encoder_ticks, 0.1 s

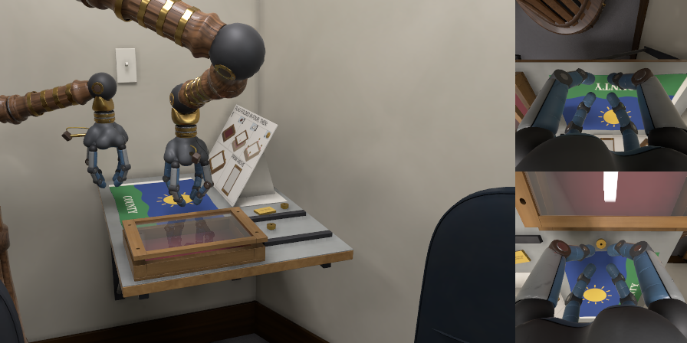R joints 93 70 -129 124 50 -73 -38, 390 -410 95, 0 0 -100, 14 99 0, 38, tips 0 -29 179, 29 0 179, 0 29 179, -29 0 179. L joints 15 31 -85 104 32 -105 -21, 427 -135 110, 0 0 -100, 15 99 0, 39, tips 0 30 179, 29 0 179, 0 -29 179, -30 0 179. Torso joints 504. Base. Camera -886 -980 587, 92 26 -29, 28 -96 1
3112,2846,586,3464,2620,1217,1618,38,0,-29,179,29,0,179,0,29,179,-29,0,179,2219,2403,1086,3235,2415,855,1813,39,0,30,179,29,0,179,0,-29,179,-30,0,179,504,0,0,2048

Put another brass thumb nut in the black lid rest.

3111,2839,578,3452,2611,1225,1615,39,0,-30,179,30,0,179,0,28,179,-29,0,179,2219,2403,1086,3234,2415,855,1813,40,0,30,179,30,0,179,0,-29,179,-30,0,179,504,0,0,2048
